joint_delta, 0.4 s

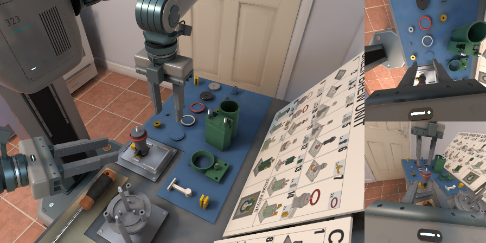R joints 80 79 -104 141 -109 7 -2, 452 -153 86, 39 85 -35, 91 -42 0, 46. L joints 103 20 -97 111 -80 83 0, 513 20 88, 0 -1 -100, 100 1 0, 54. Torso joints 621. Camera 808 -386 538, -38 61 -70, 87 49 -4

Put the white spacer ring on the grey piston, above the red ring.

R501501496499504497495500 L465580471520452487442500
